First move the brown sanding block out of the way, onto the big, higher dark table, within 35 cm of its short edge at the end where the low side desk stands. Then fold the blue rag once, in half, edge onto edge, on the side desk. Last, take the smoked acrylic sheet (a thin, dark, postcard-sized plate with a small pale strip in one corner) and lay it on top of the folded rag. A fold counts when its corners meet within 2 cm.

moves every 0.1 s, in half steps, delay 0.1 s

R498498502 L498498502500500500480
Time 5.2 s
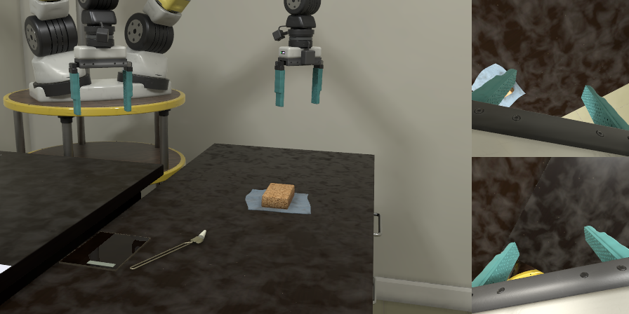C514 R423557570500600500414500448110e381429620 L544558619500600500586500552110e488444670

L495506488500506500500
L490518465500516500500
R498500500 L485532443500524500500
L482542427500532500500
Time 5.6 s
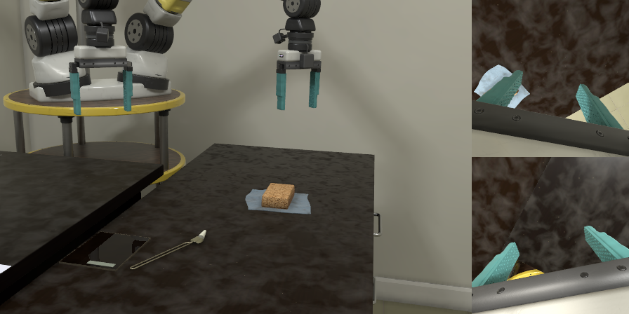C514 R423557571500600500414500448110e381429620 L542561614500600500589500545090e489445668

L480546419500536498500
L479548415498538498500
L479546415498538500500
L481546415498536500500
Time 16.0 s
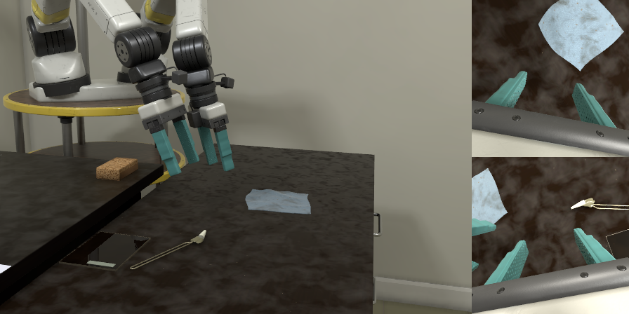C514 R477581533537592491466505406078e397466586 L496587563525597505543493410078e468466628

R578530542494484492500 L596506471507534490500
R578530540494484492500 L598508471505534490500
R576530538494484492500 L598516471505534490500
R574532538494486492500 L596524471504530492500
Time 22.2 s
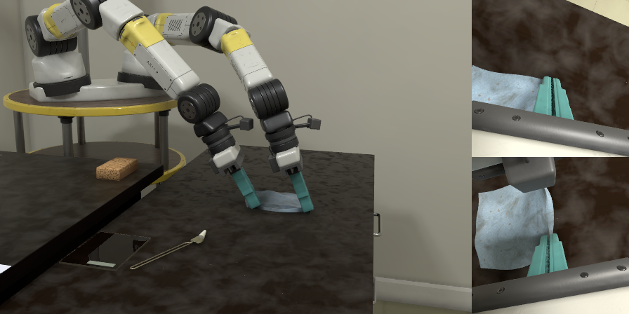C514 R515607552550587495489500401002e418493586 L545607547537593496490500401002e485509624

R500454530490500501500 L502454534490500501500
R504462538488500501500 L504462542488500501500
R506474542488500501500 L503474546488500501500
R504490542488500503500 L503492546488500501500
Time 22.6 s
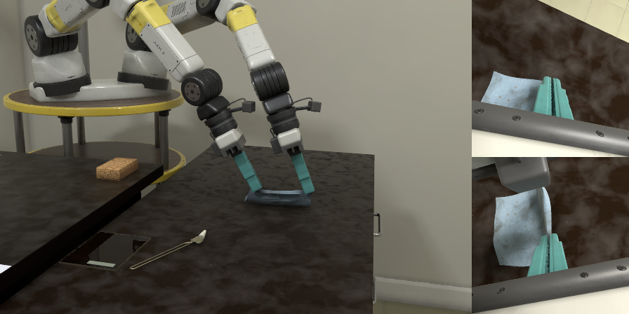C514 R516599559549586488490492401002e422481593 L545599555537592489490492401002e489491630

R502506540488500503500 L504506544488500501500
R502514536488500501500 L502516540490500501500
R500518532490500499500 L500518534492500502500
R500518528494500500500 L500516528494500502500
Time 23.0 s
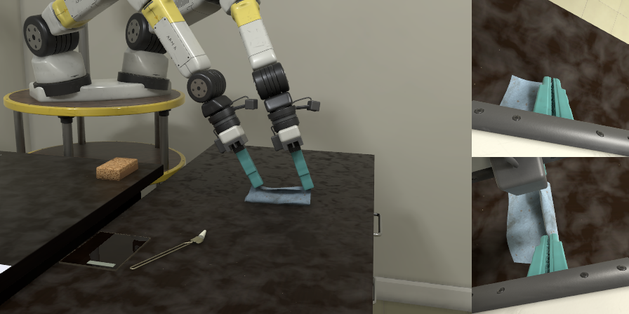C514 R516600567548586481490483402002e430475604 L546601564535592481490483402002e492481637

R501516524496500502500 L501514526496500500500
R501512520496500502500 L501512522
R499508518 L499508518498500500500
R497504510 L499504512
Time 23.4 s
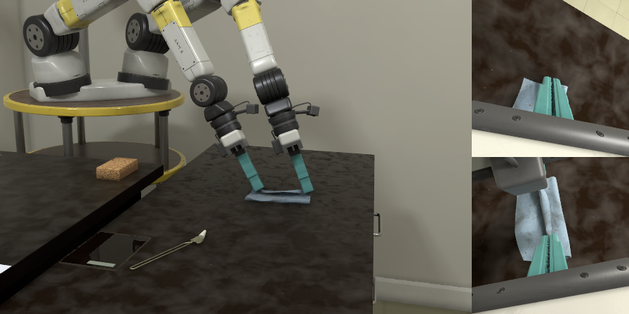C514 R517604572547585478490480402002e436476611 L547604569535591478490481402002e492479638

R498502504
L498498502
hold
R498496502
R499496510 L499498510
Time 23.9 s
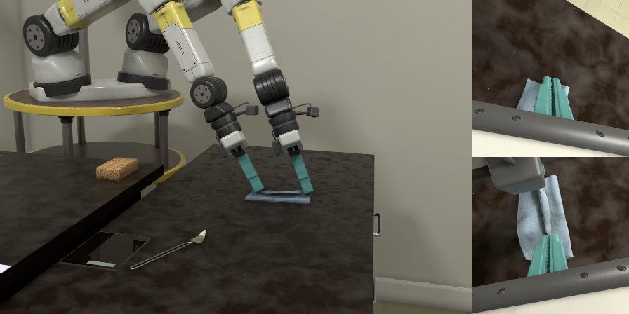C514 R517605572547585478490480402002e437476612 L547605570535591478490480402002e492479638

R499498516 L499498516
L499498512
R498498504 L498498504
hold
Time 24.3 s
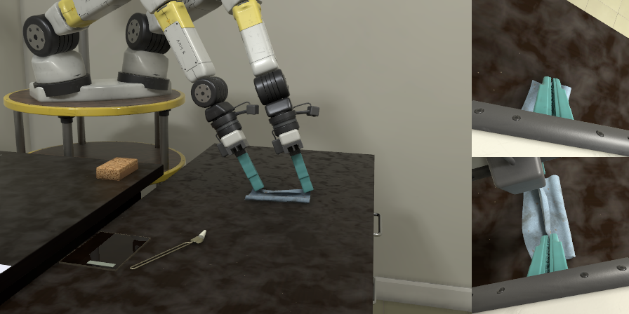C514 R517605575547585478490480402002e438475614 L547605572535591478490480402002e492478639

hold
R498498500500500498519 L498498502500500500520
hold
hold
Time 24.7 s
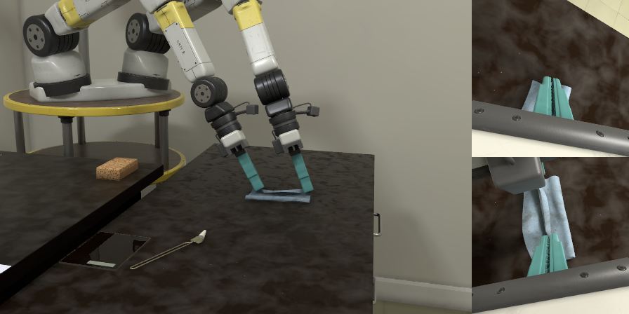C514 R517605575548585478490480402002e438475614 L547605572535591478490480402002e493478639

hold
hold
hold
hold
R499498512 L497498510
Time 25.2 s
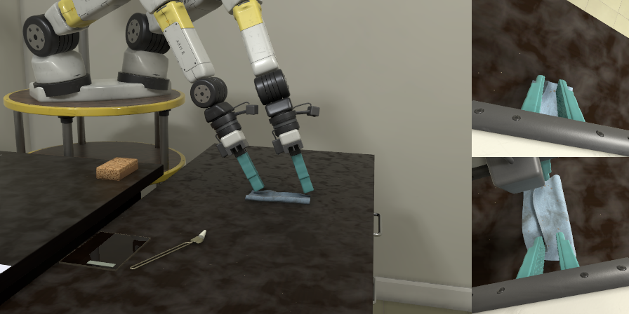C514 R517605575548585478490480402021e438475614 L547605572535591478490480402022e493478639

R501498526 L501498526
R502496538 L502496538
R502498542 L502496542
R502484540502500500500 L500484540502500500500
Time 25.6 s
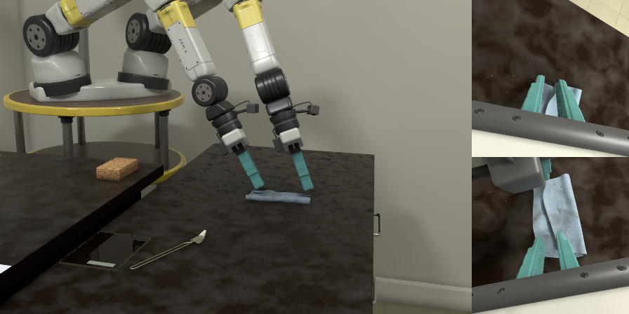C514 R518604581548585478490480402021e439474617 L548604578535591478490480403022e493475640

R502462536508500500500 L500464536508500498500
R502450530510500499500 L500450530510500499500
R499452520510500499500 L499452520510500499500
R499466512 L499466512508500498500
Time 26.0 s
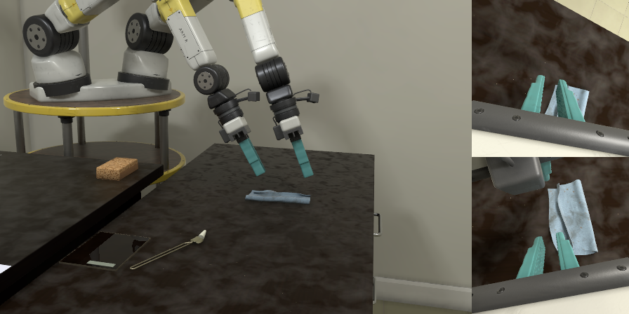C514 R519597588548586482490486402021e438468620 L549597585536592482490485402022e492468645

R498484504504500500500 L498484506
hold
hold
hold
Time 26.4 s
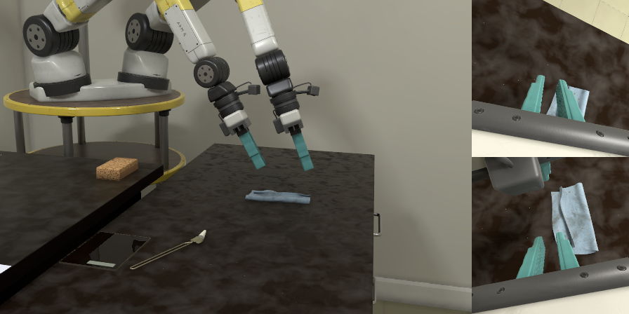C514 R519594588548586485490488401021e435465618 L549594586536592485490488401022e492466647

hold
L498498500
hold
L498498500
L498498500
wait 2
R497512484504500498500 L495512482506500500500
R496526468510500499500 L494526462510500499500
R495534454512500499500 L491534449512500499500
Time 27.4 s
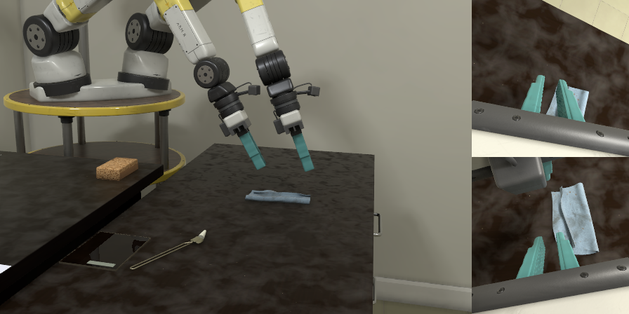C514 R519595588548586486490489401021e434467616 L549595584536592486490489401022e493468645

R494532456512500499500 L493534452512500499500
R496532464510500499500 L494532462510500499500
R495530476508500498500 L494530472506500498500
R497524490504500498500 L497526488
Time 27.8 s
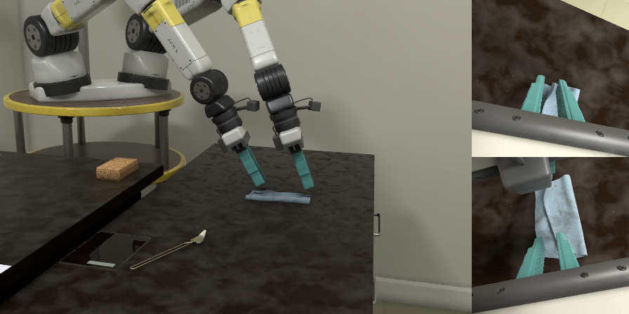C514 R518603578549587493489498401021e429478601 L548603574536593495490498401022e492481637

R498518496 L498520498
R498510500 L498510502
R498502502
L498498500
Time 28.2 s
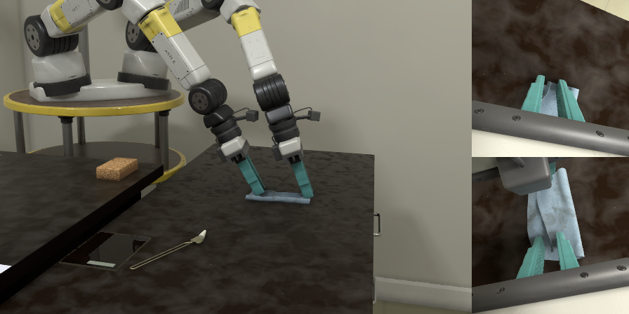C514 R518607576549587495490500401021e428482598 L548608572537593496490499401022e492486634

hold
R498498500500500500497 L498498500502500500497
hold
L498498502
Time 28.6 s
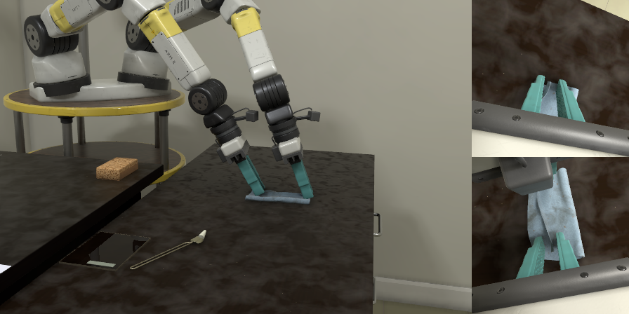C514 R518607576549587495489500401021e428482598 L548608572537593496490500401022e492486634

R498498502500500500497
R498498502500500500497 L498498502498500500497
R498498502500500500497
R498498502500500500497 L498496502500500498497
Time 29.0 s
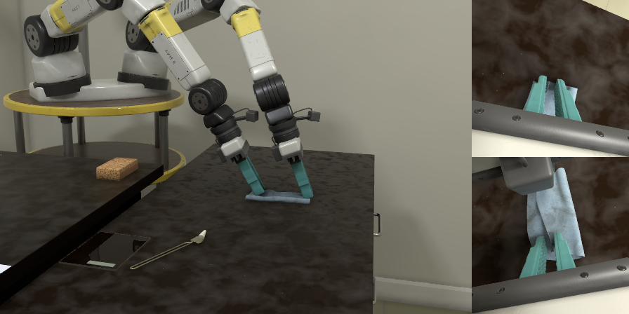C514 R518607576549587495490500401015e428482598 L547608572537593496490500401016e492486634

R498498500500500498497
R498498500500500498497 L498498500500500500497
R498498502500500500500
R500498502500500500497 L498498502500500500497
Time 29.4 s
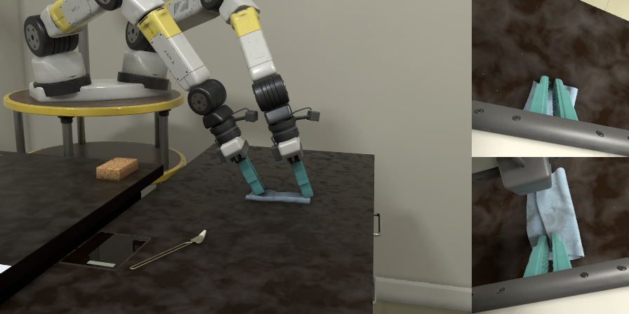C514 R518607576550587495489500401009e427482597 L548608572537593496490500401011e492486634

hold
R498498502500500500497 L498498500500500500497
R498498502
L498498502
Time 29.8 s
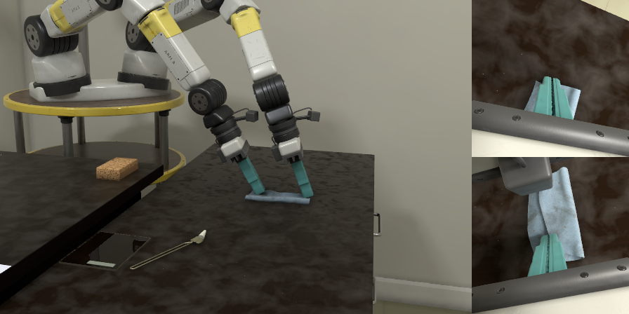C514 R518607576549587495490500401001e427482597 L548608572537593496490500401002e492486634

R498498500500500500507
hold
L498498502500500500507
hold
hold
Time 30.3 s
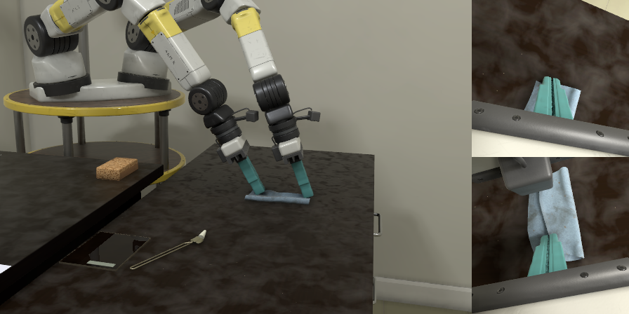C514 R518607576549587495490500401002e427482598 L548608572537593496490500401002e492486634

hold
hold
hold
R498482502494500500500 L498480502494500500500
R498468504486500501500 L498466502488500501500
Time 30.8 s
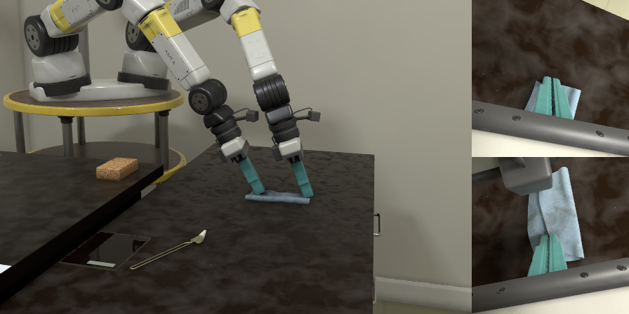C514 R518607576549587495490500401002e427482598 L548608572537593496490500401002e492486634

R497474512480500503500 L499472510482500501500
R499492518478500503500 L499490518478500501500
R501504518480500503500 L501502520480500503500
R499508516484502501500 L499508518484502503500
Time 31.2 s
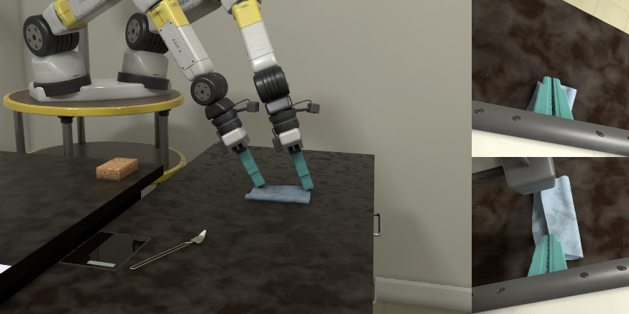C514 R518603579548586484490487401002e434475610 L548603574536592485490487401002e492477639

R499506510 L499506512
R498500504496500500500
L496498500
R498498502
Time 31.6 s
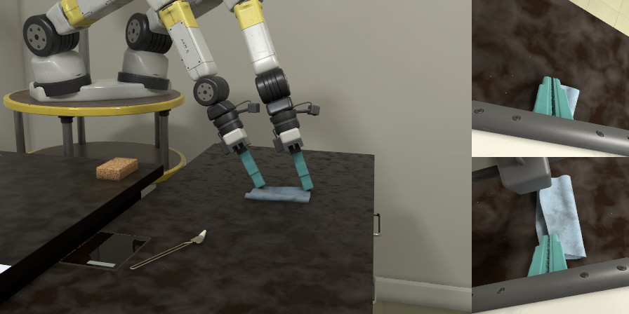C514 R518605581548585477489480403002e440474619 L548605576535591478489480403002e493476641

hold
hold
R498498500500500500520 L498498500500500500520
hold
hold
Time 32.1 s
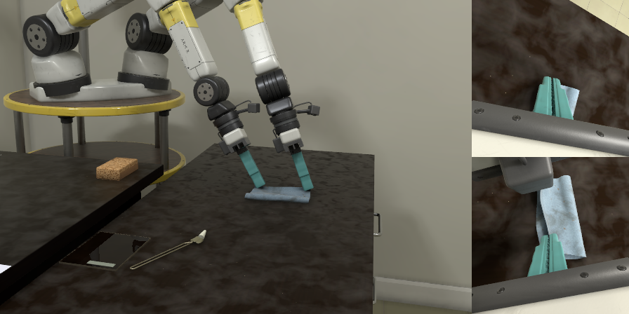C514 R519605581548585477490480403002e441474619 L548605576535591478490480402002e493476641

hold
hold
hold
hold
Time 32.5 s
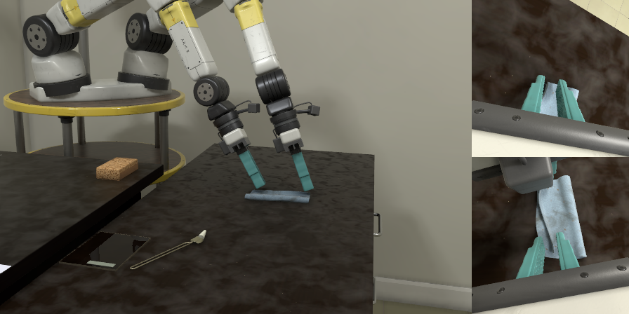C514 R519605581548585477490480403022e441474619 L548605576534591478489480403022e493476641

hold
R499498510 L497498510
R501498526 L499498526
R502498538 L502496538
R500498540 L502498542
R502486538502500500500 L502486540502498498500
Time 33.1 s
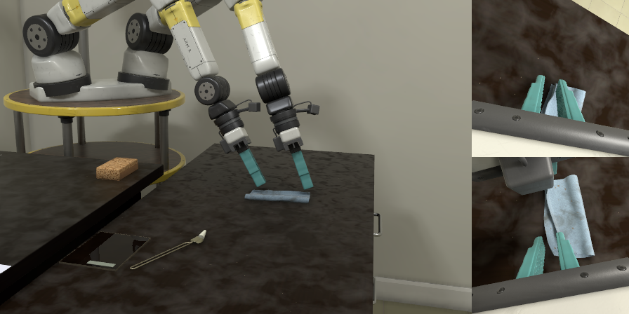C514 R519605585548585478490480403022e442473623 L548605581534591478489480403022e493474642

R502464536508500498500 L502464536506500498500
R500450530510500499500 L500450530510500499500
R499450522510500499500 L501452524512500499500
R499466514508500500500 L497464512
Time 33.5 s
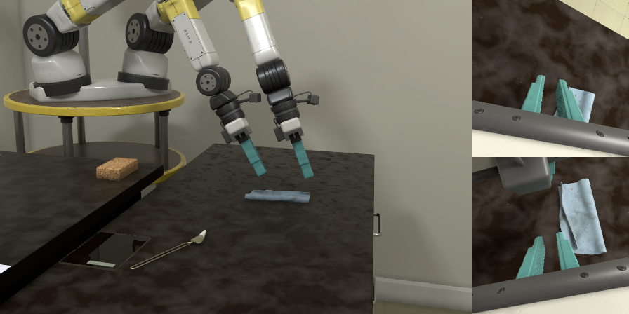C514 R520598593548586481490484402022e440467626 L549599589535592482490484402022e492467646

R498484504504500500500 L500482506504500500500
hold
R498498500
hold
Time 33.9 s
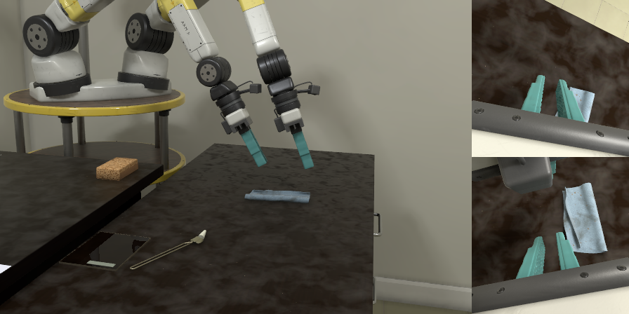C514 R520594595548586484489488401022e437464624 L550594590535592485489488401022e493464649

R496504492502500500493 L494504492502500498493
R495512478506500498500 L493514476504500498500
R492522464508500498500 L492522462508500498500
R492524458510500499500 L494526456510500499500
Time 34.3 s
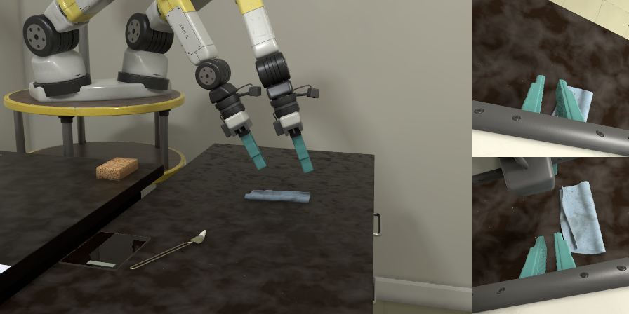C514 R520596591548586487489491401015e436466620 L549597587536592487489491401022e492467646

R492524458510500499500 L494526456510500499500
R492524456510500499500 L492526456510500499500
R492524464510498499500 L494524466508500498500
R493522478 L495524482
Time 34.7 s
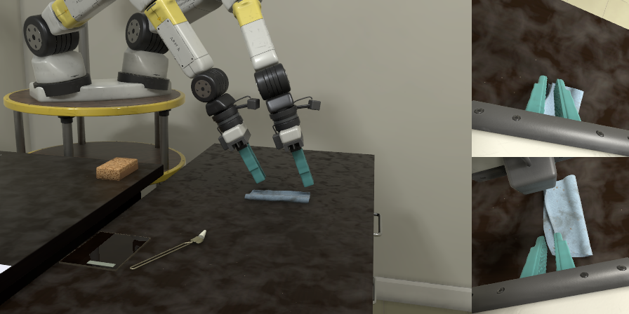C514 R518602582549587493489498401015e430474605 L548603577536593495489499401015e493478639

R496520492502500498500 L498520496
R498518500 L498516502
R498514502 L498512502
hold
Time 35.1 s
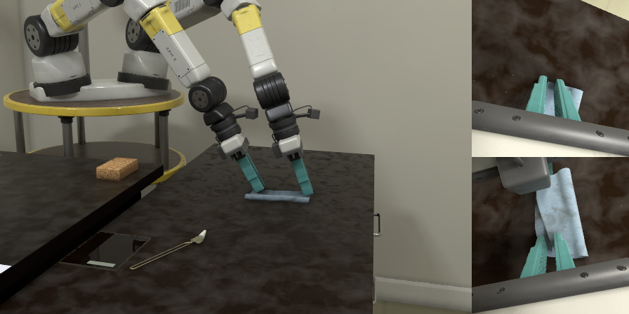C514 R518607580549587495490500401015e428480599 L548607576537593496489500401015e492483636

hold
hold
R498498500 L498498500
R498498500500500500497 L498498500500500500497
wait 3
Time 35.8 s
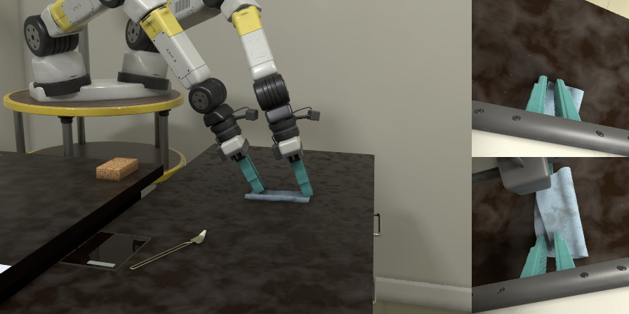C514 R518607579549587495490500401015e428481599 L548608575537593496489500401015e492484636

L498498502500500500497
hold
L498498502500500498497
hold
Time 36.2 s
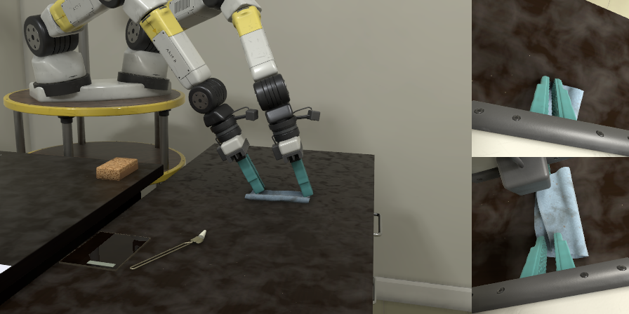C514 R518607579549587495490500401015e428481599 L548608576536593496489500401008e493484636

R498498502500500500497 L496498500500500500500
hold
R498498502500500500497 L498498502
hold
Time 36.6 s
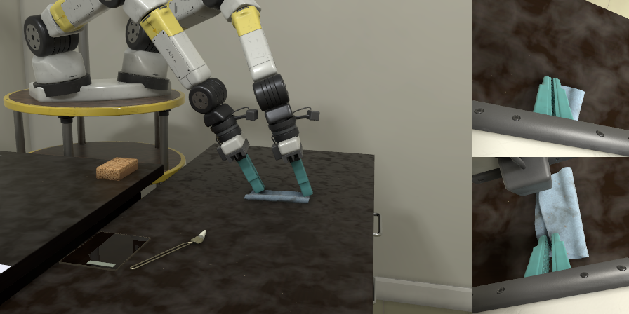C514 R518607580549587495490500401007e428481599 L548608576537593496489500401002e492484635

hold
hold
R498492502492500500500 L498490502494500500500
R498486504486500501500 L500482504486500501500
R499484514480500503500 L499482510480500501500
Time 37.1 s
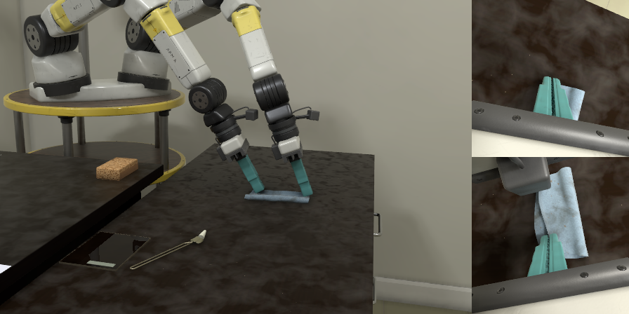C514 R518607579549587493490498401002e429480601 L548608575537593494489498401002e492483636

R497490516478500503500 L499486514478500503500
R497494516480500501500 L495492514482500503500
R497496512486500501500 L497496512486500501500
R498498506492500502500 L494498506
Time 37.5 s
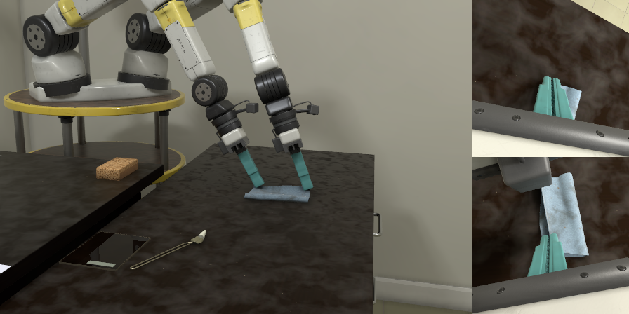C514 R518604582548585481490484402001e438474616 L548605578535592481490483402002e493475640

hold
hold
hold
hold
R498498502
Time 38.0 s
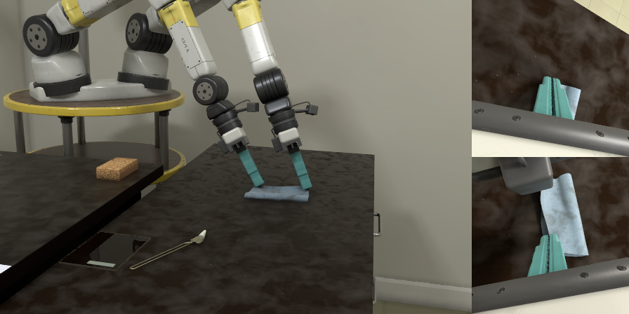C514 R518604583548585478490480402001e441473621 L547605579535591478490480403002e492474640

R498498502500500500520 L498498500500500500520
hold
hold
hold
hold
